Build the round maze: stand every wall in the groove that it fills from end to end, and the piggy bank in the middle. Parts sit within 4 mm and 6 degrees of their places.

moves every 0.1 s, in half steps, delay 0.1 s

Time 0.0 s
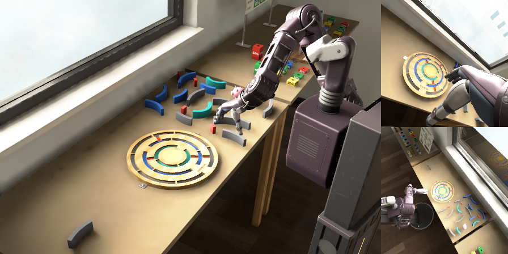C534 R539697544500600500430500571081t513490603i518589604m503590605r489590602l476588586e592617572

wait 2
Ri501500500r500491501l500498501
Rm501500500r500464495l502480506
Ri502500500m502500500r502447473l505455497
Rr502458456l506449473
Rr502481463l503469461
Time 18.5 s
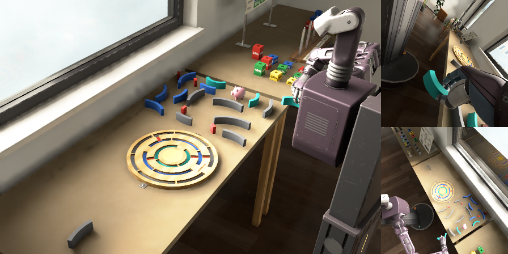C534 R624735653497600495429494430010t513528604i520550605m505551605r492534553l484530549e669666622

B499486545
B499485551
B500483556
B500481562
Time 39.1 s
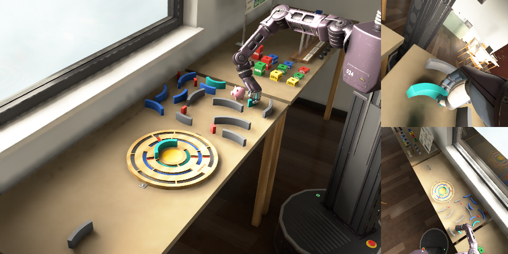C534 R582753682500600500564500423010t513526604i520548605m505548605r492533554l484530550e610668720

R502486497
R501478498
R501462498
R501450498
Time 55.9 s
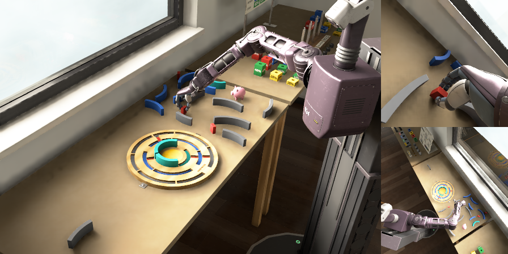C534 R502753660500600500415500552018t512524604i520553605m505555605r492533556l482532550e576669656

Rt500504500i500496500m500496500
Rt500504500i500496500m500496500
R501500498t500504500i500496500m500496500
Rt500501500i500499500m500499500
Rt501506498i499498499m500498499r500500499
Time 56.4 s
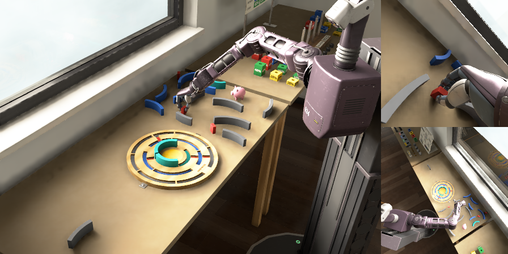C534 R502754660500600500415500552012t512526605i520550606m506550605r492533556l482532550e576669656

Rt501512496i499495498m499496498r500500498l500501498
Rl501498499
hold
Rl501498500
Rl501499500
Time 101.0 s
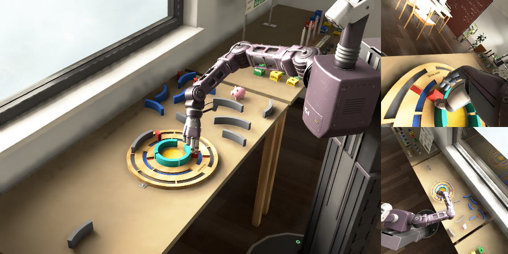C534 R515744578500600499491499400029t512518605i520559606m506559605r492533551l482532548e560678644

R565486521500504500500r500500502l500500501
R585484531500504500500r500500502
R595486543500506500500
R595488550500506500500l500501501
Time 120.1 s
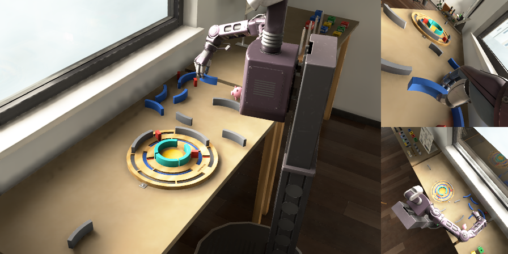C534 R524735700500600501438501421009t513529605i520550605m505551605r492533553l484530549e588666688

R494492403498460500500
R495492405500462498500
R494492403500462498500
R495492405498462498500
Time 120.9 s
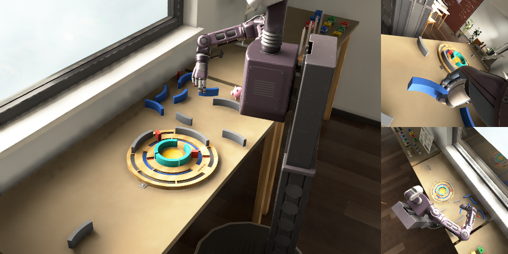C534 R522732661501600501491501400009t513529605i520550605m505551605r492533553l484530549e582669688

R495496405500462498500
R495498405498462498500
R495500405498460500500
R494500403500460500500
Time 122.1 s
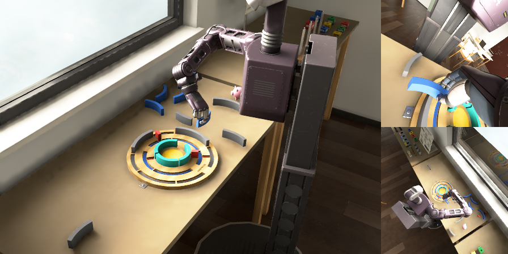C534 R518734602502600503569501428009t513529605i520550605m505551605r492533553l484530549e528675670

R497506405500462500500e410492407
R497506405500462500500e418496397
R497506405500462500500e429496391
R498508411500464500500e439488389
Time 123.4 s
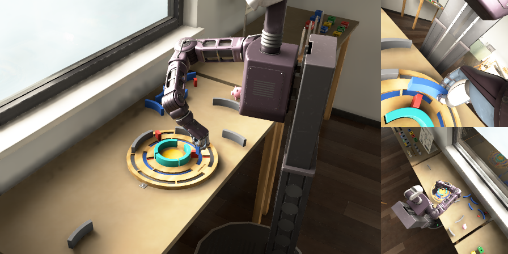C534 R517737570501600504594501466009t513529605i520550605m505551605r492533553l484530549e504674635

hold
hold
hold
hold
hold
hold
R502500500
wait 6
R504514501
R507530503
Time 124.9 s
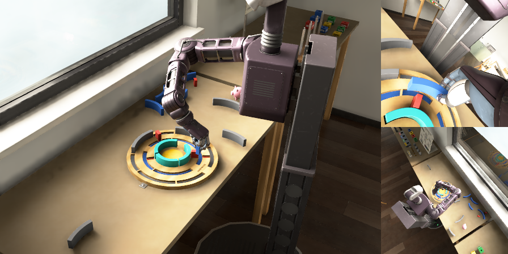C534 R517738570501600504594501467009t513529605i520550605m505551605r492533553l484530549e504675635

R504546501502500500500
R502552500
R502542498
R502526498
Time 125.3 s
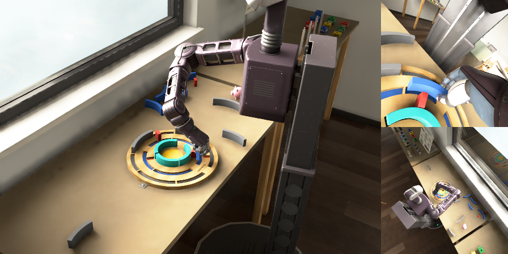C534 R518747571501600505594500467009t513529605i520550605m505551605r492533553l484530549e505681634

R502518498e499502496
R502516498e499502496
R500510498
hold
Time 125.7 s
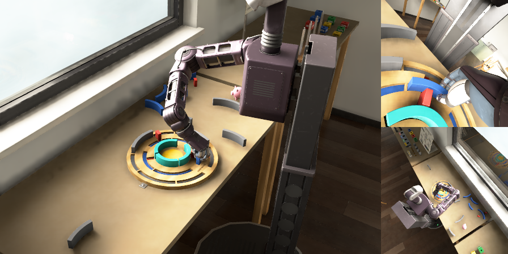C534 R518751570501600505594501467009t513529605i520550605m505551605r492533553l484530549e505682633

R500502500
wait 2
Rt501511497i499495499m500495498l500499501
R500504500t500504499i500498499m500498499l500500501
R500502500t500499500i500501500m500501500l500501500
R500496500t500497500i500503500m500503500l500501499
R500472500t500495500i500505500m500505500
R500450500500502500500t500490499i500508499m500509500r500500501l500501501
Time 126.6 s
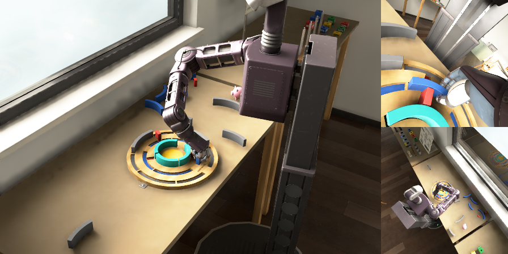C534 R518751571501600505594501467014t513526605i520553606m505553605r492533553l483531549e505681633

R500458510500506500500t500493500i500506500m500506501r500500502l500501501
R497482527500514500500m500503500
R493494548500526500500
R490494567500534500500r500500501l500501500e534482583
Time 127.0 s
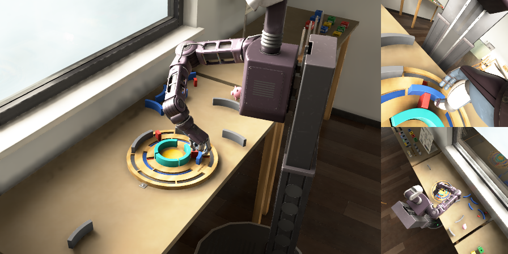C534 R517744574501600504592501460029t512519605i520560605m505560605r492533554l482532550e507678642

R490494577500538500500e543480590
R490494579500538500500l500501501e551482588
R490492577500538500500
R490492577500540500500
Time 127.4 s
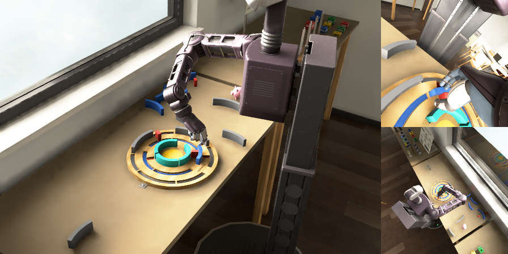C534 R515742591502600504578501437029t512519605i520560606m505560605r492533555l482533550e518674660

R492494577500540500500
R492496577500540502500
R492494577500540502500
R492494577500540500500e571480552
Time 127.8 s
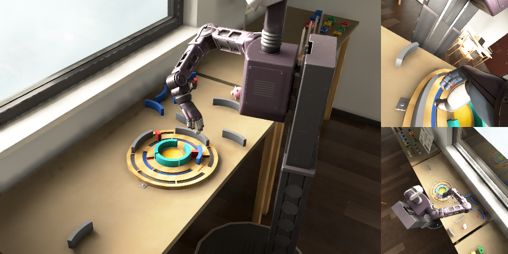C534 R513741607502600502556501417029t512519605i520560606m505560605r492533555l482533550e533672675

R494496578500538500500
R494496578500538500500
R496496578500540500500
R496496578502540500500
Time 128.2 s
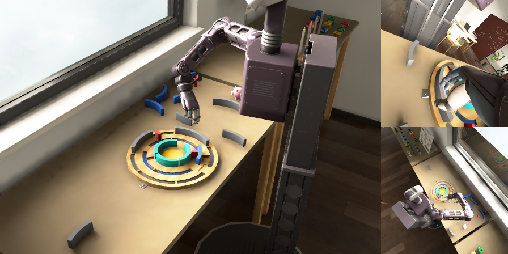C534 R511740624503600501531500405029t512519605i520560606m505560605r492533555l482533550e549669683

R496498576502538502500
R496498576500538502500
R498498578500540500500
R498498578500540500500
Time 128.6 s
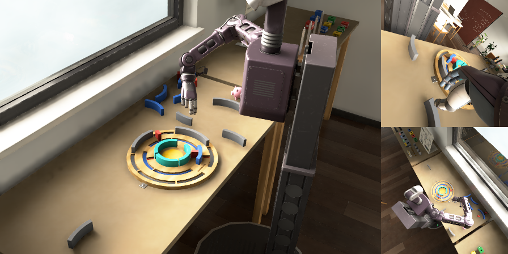C534 R511740640502600500502500400029t512519605i520560606m505560605r492533555l482533550e562668687

R498500578502540500500
R500502577502538500500e544490506
R500500577500540502500e542490505
R500500577500538502500
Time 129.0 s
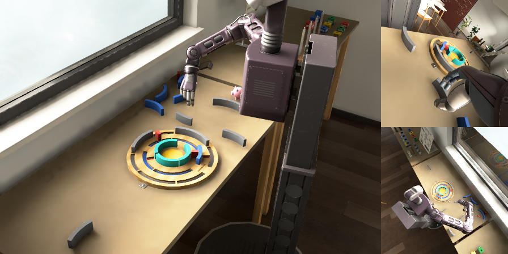C534 R511740657503600500474500404029t512519605i520560606m505560605r492533555l482533550e572666688

R502502577502538502500
R502502579502540500500
R502502577502540500500
R504504577502540500500
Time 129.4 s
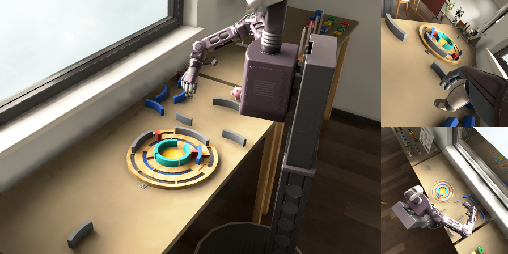C534 R511740674502600499447500415029t512519605i520560606m505560605r492533555l482533550e579666689

R504504577500540502500
R504504577500538502500
R506504576502538502500
R506506578502540500500
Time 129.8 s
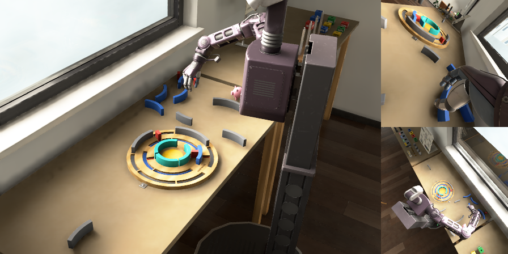C534 R512741691501600499425500433029t512519605i520560606m505560605r492533555l482533550e582666688

R506506576502540500500
R508506576502540500500
R508504576502538502500
R508506578502538502500
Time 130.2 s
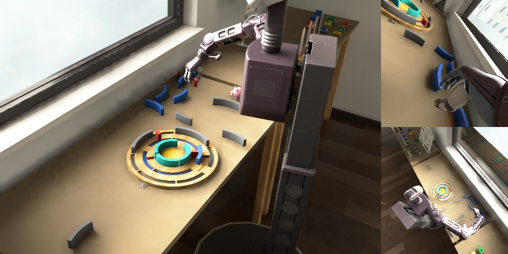C534 R514743707501600499409500457029t512519605i520560606m505560605r492533555l482533550e582667688

R508506576502538500500e484502499
R509508572502536500500
R506514556502528500500
R506522531502518500500
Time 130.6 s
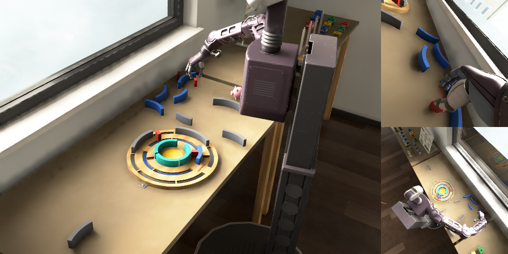C534 R516745723500600500402500482029t512519605i520560606m505560605r492533555l482533550e578669688

R503516514502510500500
R501508504
R500502500500502500500e500512498
hold
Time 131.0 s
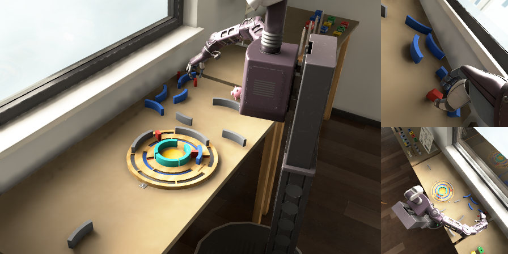C534 R516748727501600500401501489029t512519605i520560606m505560605r492533555l482533550e576671688

R502498498500500500500
hold
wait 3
R499496496
hold
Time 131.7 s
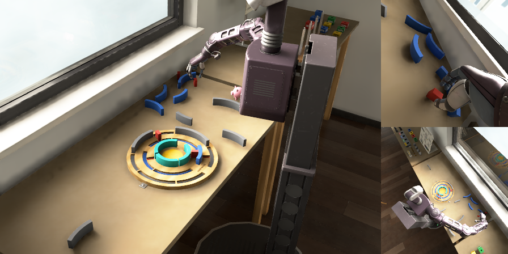C534 R516748727500600500401500489029t512519605i520560606m505560605r492533555l482533550e577672688

hold
hold
R497498496500498500500
hold
R497498496500498502500
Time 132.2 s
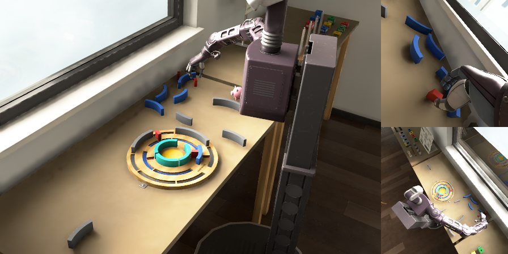C534 R516748726500600500401500488029t512519605i520560606m505560605r492533555l482533550e577672688

hold
hold
hold
hold
R501518496502498498500t500506500i500494500m500496501e493520497
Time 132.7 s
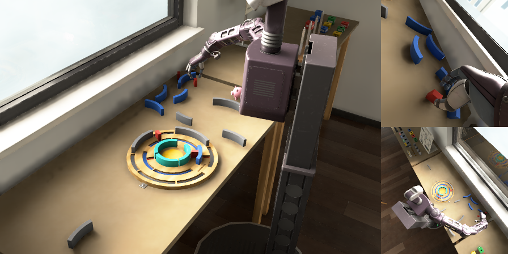C534 R515748726500600500401500488029t512519605i520560606m505560605r492533555l482533550e577672688

R501534496502496498500e485534495
R501532496t500506500i500494500m500495500e487532494
R500516498t500505500i500494500m500494500
R500506498t500505500i500494500m500494500
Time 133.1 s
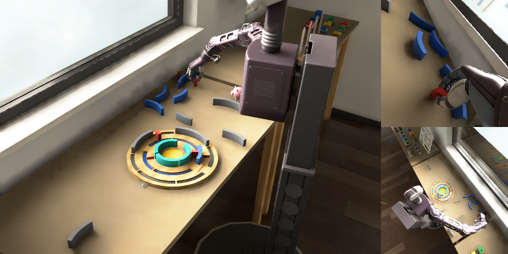C534 R516753726501600500401501486015t513525605i520552606m505554606r492533555l482533550e575677687

R500502498t500505500i500494500m500494500
Rt500501499i499498499m500494499
Rt501507497i499496498m500497498l500500499
Rt502514496i499494498m500496498r500501498l500500498
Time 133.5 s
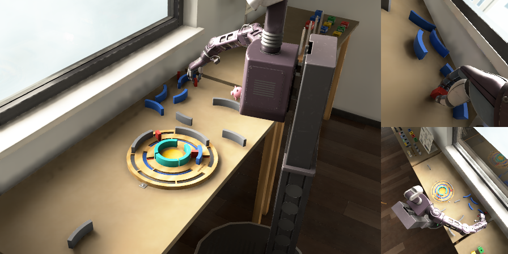C534 R516754726501600501401501486011t512526605i520549605m505549606r492533555l482533550e574677687

Rt502519494i499493498m500495497r500500497
Rt502517495m500494497l501500498
Ri498492497l502498499
Rm499493497
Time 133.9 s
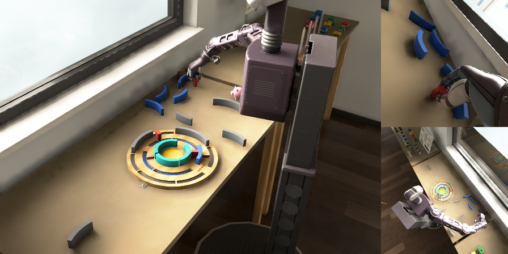C534 R516754726501600501401501486009t513528605i520549606m506550605r492533552l483532548e574677687

hold
Rl501499501
hold
Rl501499501
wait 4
R502496498498500500500
R502494498498502500500
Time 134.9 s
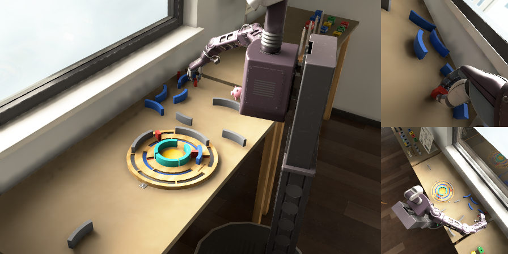C534 R516754726500600500401500486009t513528605i520549606m505550605r492533552l484530549e574677687

R502488498e508502501
R500478498
R502460498
R499446496
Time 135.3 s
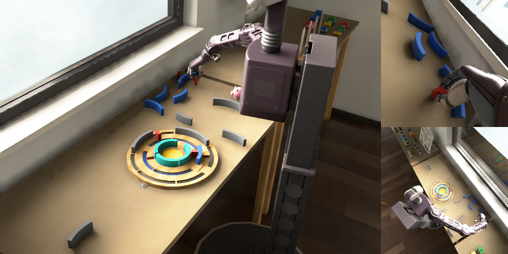C534 R516749726500600500401500487009t513528605i520550606m505550605r492533552l484530549e577675687

R500460498
R500484498
hold
hold
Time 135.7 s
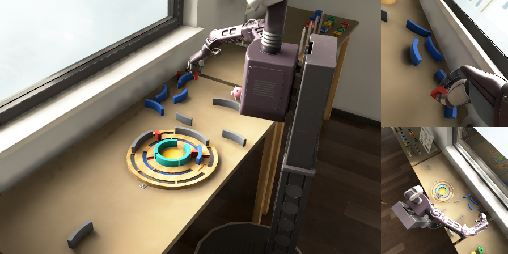C534 R516744726500600500401500487009t513528605i520550606m505550605r492533552l484530549e579673688

hold
R496468478500494502500
R488442457500488502500
R483448430500480500500
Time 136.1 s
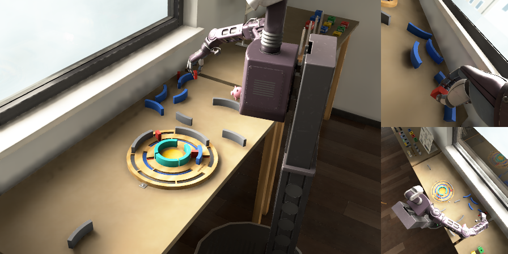C534 R515739723500600500401500483009t513528605i520550606m505550605r492533552l484530549e583669688

R475472407500472500500
R470486396500468500500
R470492392498466500500
R470492392498466500500
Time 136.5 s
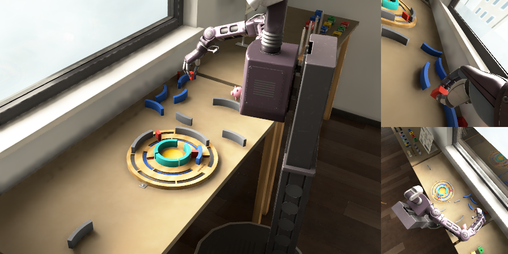C534 R509735702500600500408500462009t513528605i520550606m505550605r492533552l484530549e586667688

R470492392498468500500
R469490390500468500500
R470492392500468500500
R470494392498466500500
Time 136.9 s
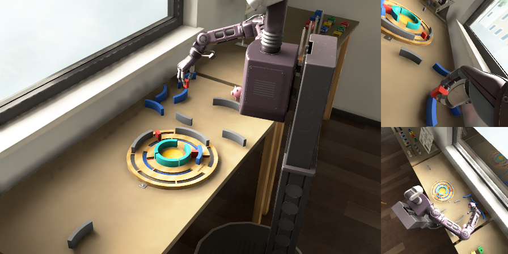C534 R502733680500600500419500441009t513528605i520550606m505550605r492533552l484530549e582668688

R470496394498466500500e455510500
R470496394498468500500
R470496394500468500500
R470498392500468500500
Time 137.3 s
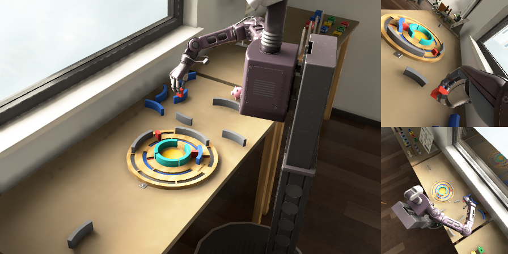C534 R496733658500600499435499424009t513528605i520550606m505550605r492533552l484530549e572671688

R470498392500468500500
R470500394498468500500
R470500392498466500500e421518478
R470502392500466500500e418516473
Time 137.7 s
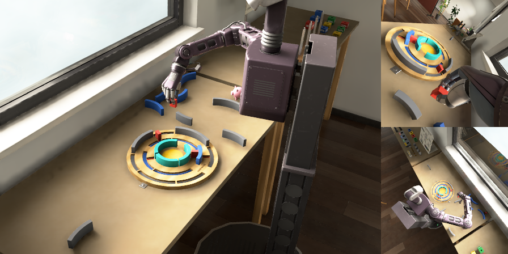C534 R490733636500600499455499410009t513528605i520550606m505550605r492533552l484530549e556676684

R470504394500468500500e416520465
R472506391500468500500e415520457
R472504391498468500500e413518449
R470504394498468500500
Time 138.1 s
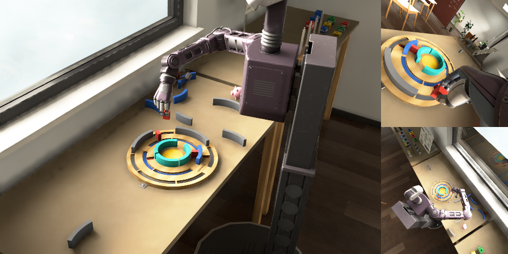C534 R483734614501600499478499403009t513528605i520550606m505550605r492533552l484530549e538680676

R472506391500468500500
R472508391500468502500
R472508391500468502500
R472508395498468500500e431510411
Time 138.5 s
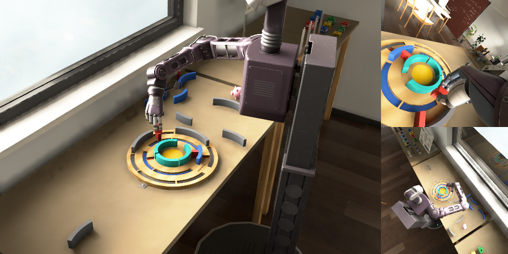C534 R477735591501600499501499400009t513528605i520550606m505550605r492533552l484530549e521684660

R474508401498470500500
R480506424500478502500
R489504449500486502500
R495502474500492500500
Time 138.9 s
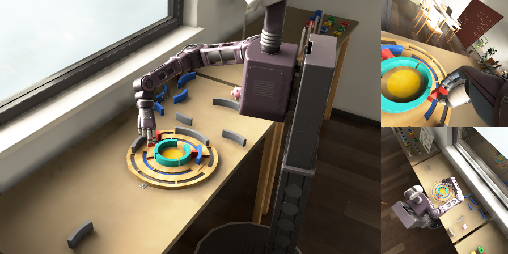C534 R472737575501600499518498402009t513528605i520550606m505550605r492533552l484530549e511685644

hold
R499500496
hold
hold
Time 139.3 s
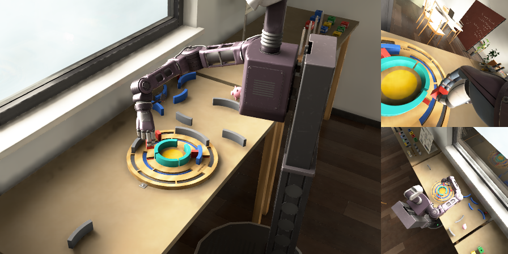C534 R472737574501600498520498402009t513528605i520550606m505550605r492533552l484530549e510685643

hold
hold
hold
R504500499
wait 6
R502514500
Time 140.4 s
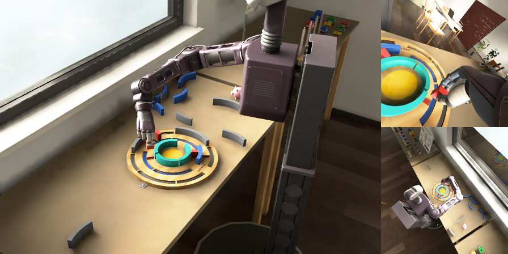C534 R472737574501600498520498402009t513528605i520550606m505550605r492533552l484530549e511686643

R502530500
R502546498
R500552498
R502542498
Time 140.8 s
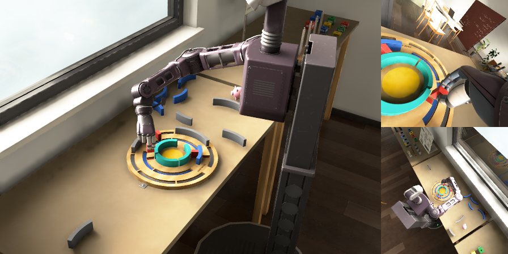C534 R472744574501600498520498402009t513528605i520550606m505550605r492533552l484530549e512690641

R502526498
R502518498
R502516498
R502510500
